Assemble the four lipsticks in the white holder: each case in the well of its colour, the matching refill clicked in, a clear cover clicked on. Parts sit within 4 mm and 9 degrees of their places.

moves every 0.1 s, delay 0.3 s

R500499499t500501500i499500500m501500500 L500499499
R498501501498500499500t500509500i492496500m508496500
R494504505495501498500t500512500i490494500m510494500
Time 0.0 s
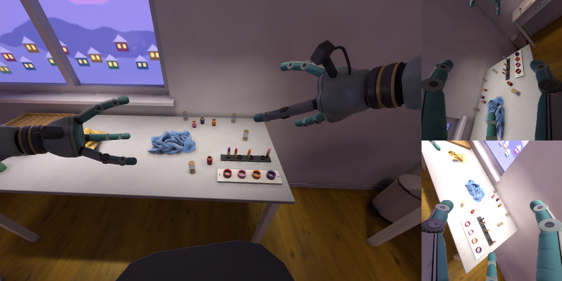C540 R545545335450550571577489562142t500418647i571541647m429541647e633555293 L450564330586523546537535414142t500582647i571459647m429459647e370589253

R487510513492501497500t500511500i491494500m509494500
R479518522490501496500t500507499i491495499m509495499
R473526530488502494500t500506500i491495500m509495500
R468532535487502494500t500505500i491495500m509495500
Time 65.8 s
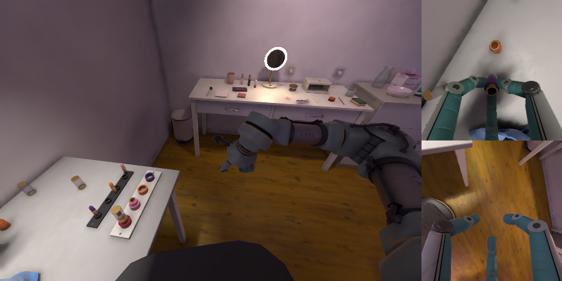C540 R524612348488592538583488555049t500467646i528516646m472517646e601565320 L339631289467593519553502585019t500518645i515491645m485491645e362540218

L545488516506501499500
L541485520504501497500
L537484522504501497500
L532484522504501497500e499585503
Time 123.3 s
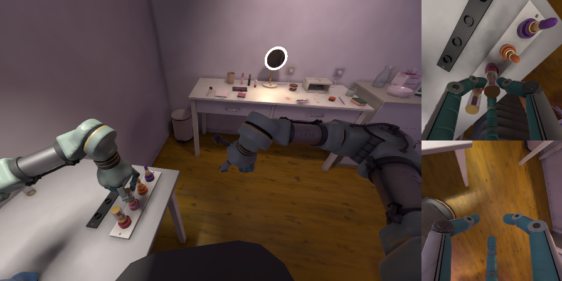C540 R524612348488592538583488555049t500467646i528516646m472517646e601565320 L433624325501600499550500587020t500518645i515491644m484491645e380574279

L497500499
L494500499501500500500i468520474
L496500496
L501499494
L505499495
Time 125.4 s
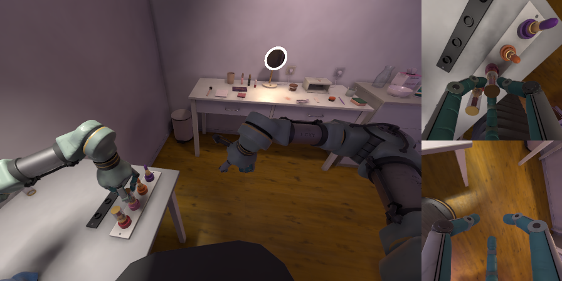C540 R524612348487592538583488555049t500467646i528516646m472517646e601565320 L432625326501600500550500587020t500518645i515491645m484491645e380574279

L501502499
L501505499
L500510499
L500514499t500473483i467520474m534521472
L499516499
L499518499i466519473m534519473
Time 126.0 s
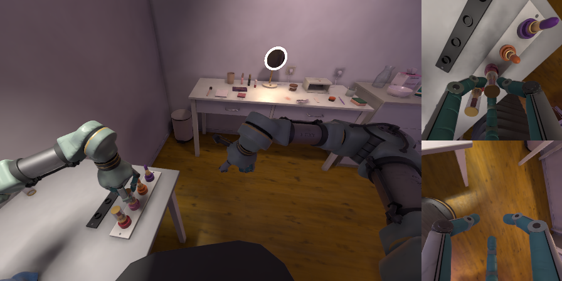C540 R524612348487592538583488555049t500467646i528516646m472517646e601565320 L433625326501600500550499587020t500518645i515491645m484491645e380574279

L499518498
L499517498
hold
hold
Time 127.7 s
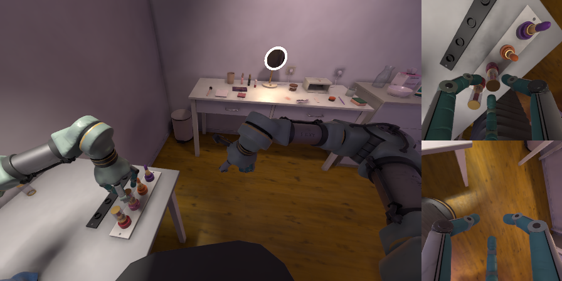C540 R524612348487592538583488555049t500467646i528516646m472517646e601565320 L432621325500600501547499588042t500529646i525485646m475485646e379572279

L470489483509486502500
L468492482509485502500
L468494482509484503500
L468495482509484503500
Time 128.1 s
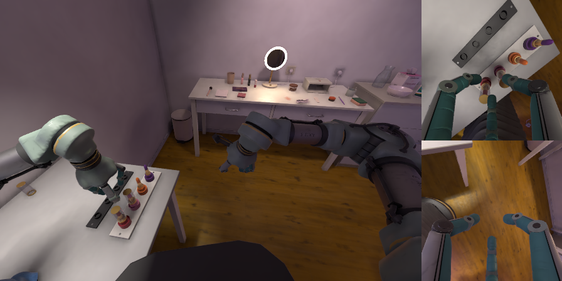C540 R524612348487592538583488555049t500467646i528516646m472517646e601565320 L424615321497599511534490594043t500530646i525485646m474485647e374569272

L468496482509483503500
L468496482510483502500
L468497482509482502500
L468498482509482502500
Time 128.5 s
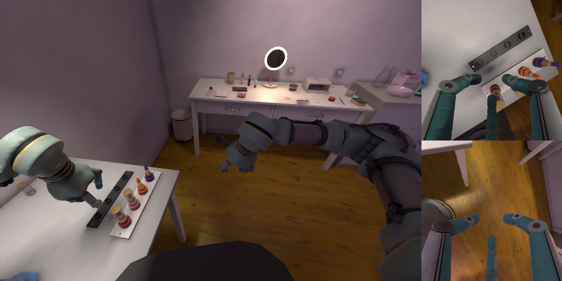C540 R524612348487592538583488555049t500467646i528516646m472517646e601565320 L412613315490597522515480597043t500530646i525485646m474485647e367568258

L468498482509481502500
L468499482509480501500
L468499483509480501500
L468500483508480500500
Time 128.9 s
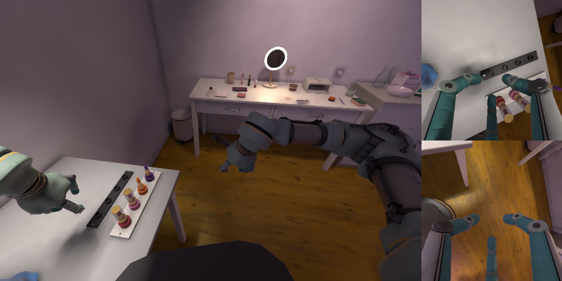C540 R524612348487592538583488555049t500467646i528516646m472517646e601565320 L400612309482594530493468595043t500530646i525485646m474485647e362566244

L468500483508480500500
L468499482507480500500
L468500482507480499500
L468500483507479498500
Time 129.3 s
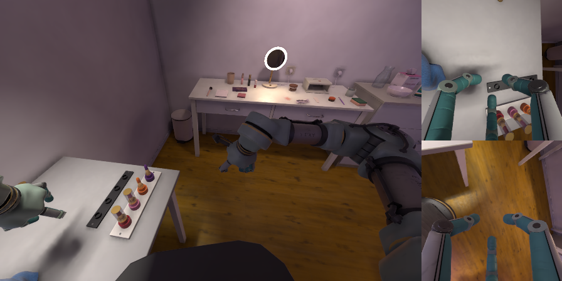C540 R524612348488592538583488555049t500467646i528516646m472517646e601565320 L387613303473590534470458586043t500530646i525485646m474485647e360563229

L470501484506480498500
L480500489504486499500
hold
hold
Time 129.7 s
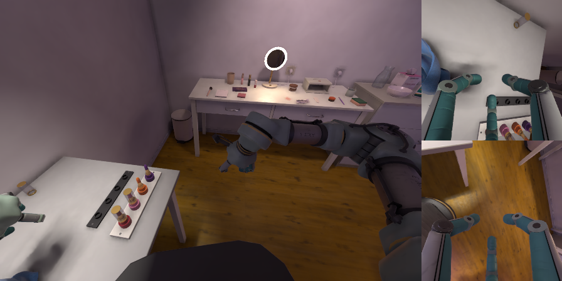C540 R524612348488592538583488555049t500467646i528516646m472517646e601565320 L375613297465587534448452571043t500530646i525485646m474485647e360558217

hold
hold
hold
hold
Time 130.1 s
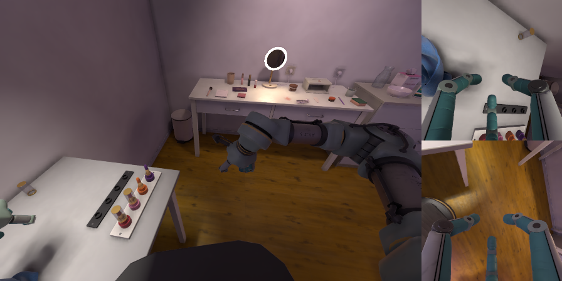C540 R524612348488592538583488555049t500467646i528516646m472517646e601565320 L371613295463587533442451564043t500530646i525485646m474485647e360555213

L490499492502493498500
L478500486504485497500
L469500482506480496500
L468501482506479495500
L468501483505479495500
L467502483504479495500
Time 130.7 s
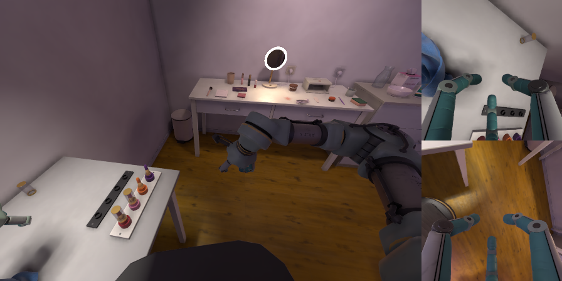C540 R524612348488592538583488555049t500467646i528516646m472517646e601565320 L367613293462587532436450559043t500530646i525485646m474485647e361554210

L467502483504479494500
L467502483504479494500
L468502483504480494500
L468503484503480494500
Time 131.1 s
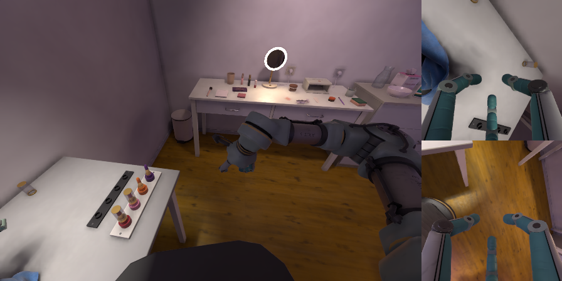C540 R524612348488592538583488555049t500467646i528516646m472517646e601565320 L355615286459587527420452536043t500530646i525485646m474485647e362550203

L468503483503480493500
L468503484503480493500
L468503483503481493500
L468504483502481493500
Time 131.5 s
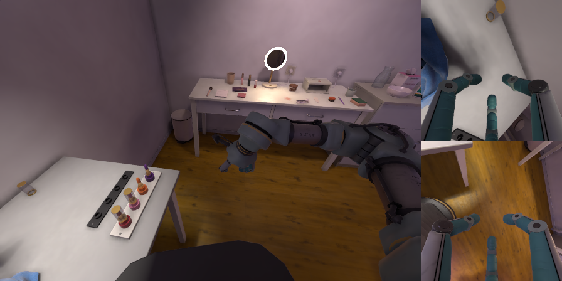C540 R524612348488592538583488555049t500467646i528516646m472517646e601565320 L343616280460590520410458511043t500530646i525485646m474485647e364548199

L467505483502481493500
L468505484502482493500
L468506484502482493500
L468506484501483493500
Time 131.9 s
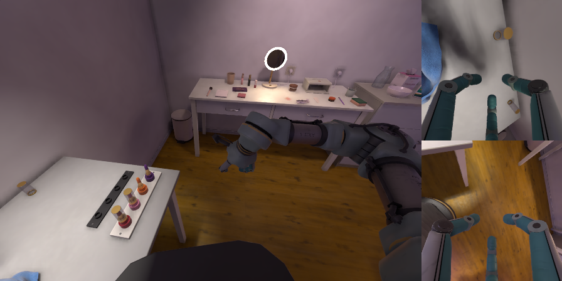C540 R524612348488592538583488555049t500467646i528516646m472517646e601565320 L330618274465593514407467486043t500530646i525485646m474485647e364548198

L469507484501484493500
L472508485501484494500
L476509487501485494500
L480509490501486494500
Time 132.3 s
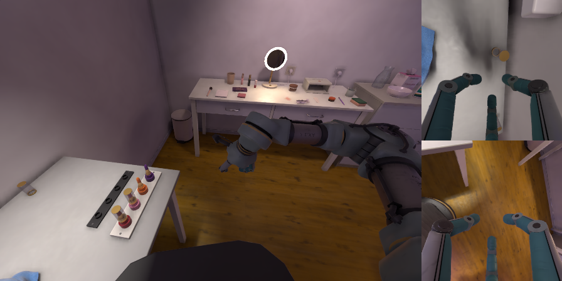C540 R524612348488592538583488555049t500467646i528516646m472517646e601565320 L318621268471595509410476464043t500530646i525485646m474485647e364549200

L485508492501487494500
L489508494500488495500
L494506495500488496500
L498504498500490497500
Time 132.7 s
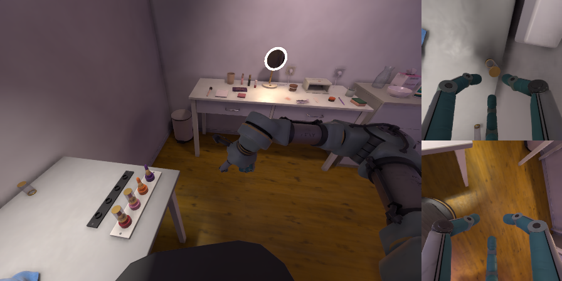C540 R524612348488592538583488555049t500467646i528516646m472517646e602565320 L309625263478598505417484447043t500530646i525485646m474485647e362552204

L500501498500493498500
hold
hold
hold
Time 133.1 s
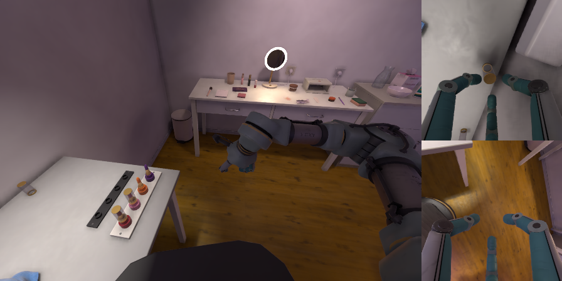C540 R524612348488592538583488555049t500467646i528516646m472517646e602565320 L306628261484599503425489435043t500530646i525485646m474485647e361554208

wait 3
L501502499
L502507498
L502513498
L502516499
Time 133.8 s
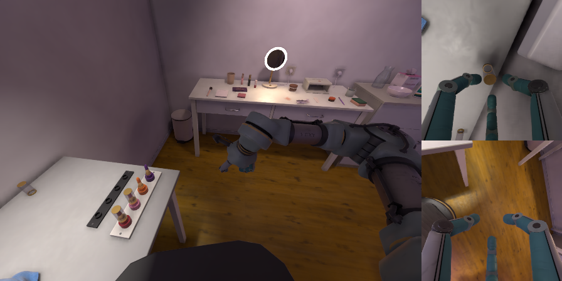C540 R524612348488592538583488555049t500467646i528516646m472517646e602565320 L306628261485599502427490433043t500530646i525485646m474485647e361555209

L501515499
L501511499
L501506499
hold
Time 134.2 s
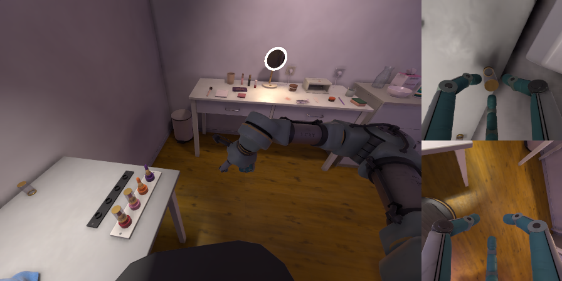C540 R524612348488592538583488555049t500467646i528516646m472517646e602565320 L306634261485599502427490433043t500530646i525485646m474485647e361555210

hold
hold
hold
hold
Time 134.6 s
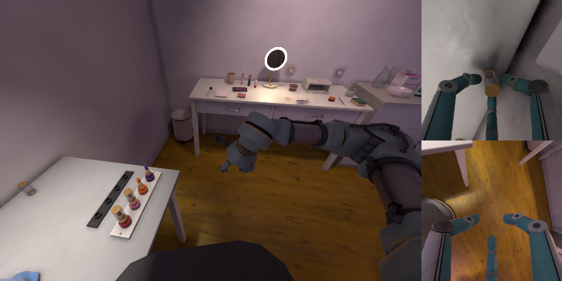C540 R524612348488592538583488555049t500467646i528516646m472517646e602565320 L306637261485599502427490433043t500530646i525485646m474485647e361556211

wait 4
L501498500
hold
hold
Lt500492500i494504500m508504500
L502498499t500489500i490506500m511506500
Lt500489500i490506500m510505500
L501497498t500493497i490506496m510506495
L501492498t500483491i478513486m522513486
L502484499501500501500t500474484i468518475m532518475
L509472504501501503500t500473484i468518474m532518475
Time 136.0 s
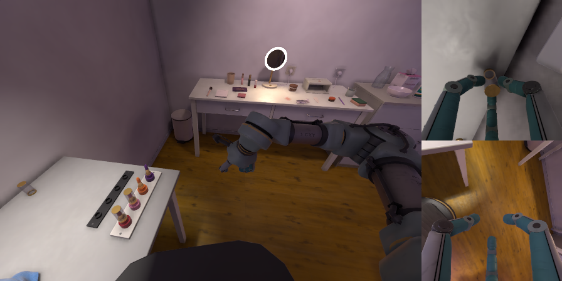C540 R524612348488592538583488555049t500467646i528516646m472517646e602565320 L306636261485599502427490433025t500520647i518489647m482490647e361556211

L519463509502503505500t500479489i473515482m526515483e503492482
L532462517502505507500t500481490i475514483m524515484
L542465523503506508500
L550472527503507509500
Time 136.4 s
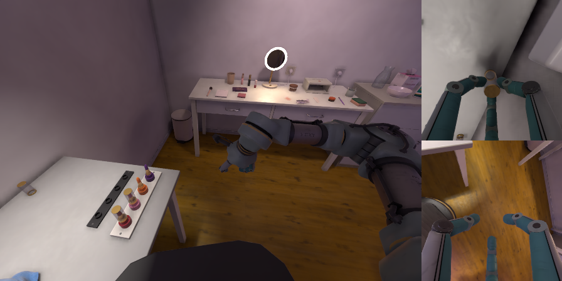C540 R524612348488592538583488555049t500467646i528516646m472517646e602565320 L307632261483599503427489433020t500518645i516491645m485491645e362554208

L553476530504508509500
L554481530505509509500
L554483531506509508500
L555485530506510507500
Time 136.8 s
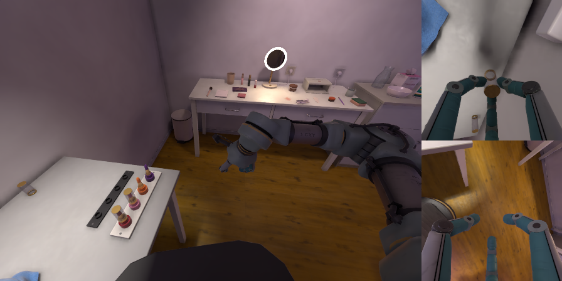C540 R524612348488592538583488555049t500467646i528516646m472517646e602565320 L320619270474596507423484438021t500518645i516491645m484491645e363551201

L555487530506510507500
L555488531506511506500
L555489531506511505500
L555490531506511503500
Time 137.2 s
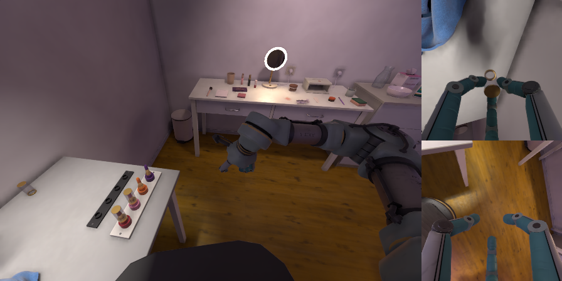C540 R524612348488592538583488555049t500467646i528516646m472517646e601565320 L339613282465592517419479446021t500518645i516491645m484491645e363550202

L555491531505511501500
L555492531504511500500
L555492532502512499500
L554493532501512497500e500519552
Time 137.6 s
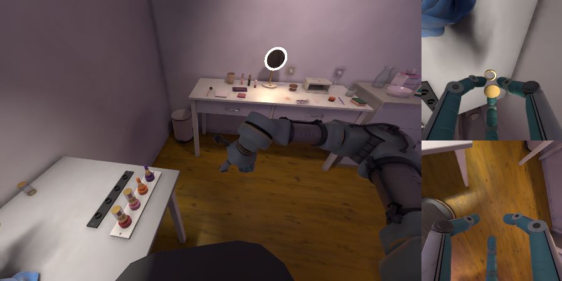C540 R524612348488592538583488555049t500467646i528516646m472517646e601565320 L359609294461588529414476456021t500518645i516491645m484491645e361554210

L554493532499512496500e504515557
L554494532497511495500e506513558
L555495532495511494500
L555496532493511493500
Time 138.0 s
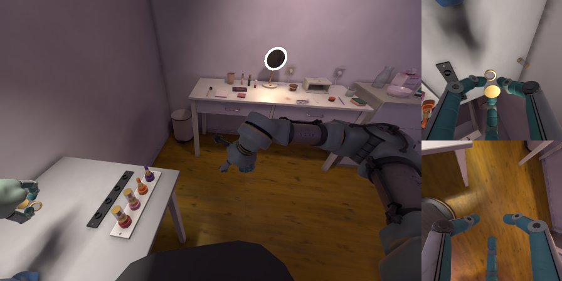C540 R524612348488592538583488555049t500467646i528516646m472517646e601565320 L379607306467587537408479468021t500518645i516491645m484491645e360561226

L555496532492510493500
L554497532490510493500
L554498533488509493500
L554500533487509493500
